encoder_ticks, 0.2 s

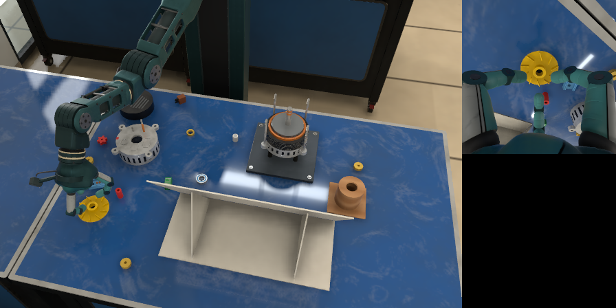R joints 13 64 45 10 -70 165, 718 -125 47, 0 0 -100, -100 -4 0, 43, tips 0 -30 138, 26 15 137, -25 14 136. Torso joints 510. Base. Camera 1214 387 981, -61 -16 -78, -24 97 -1
2193,2774,2564,2162,1249,3927,43,0,-30,138,26,15,137,-25,14,136,510,0,0,2048

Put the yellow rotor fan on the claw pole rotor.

2193,2774,2564,2162,1249,3927,43,0,-34,140,24,14,137,-24,15,136,510,0,0,2048
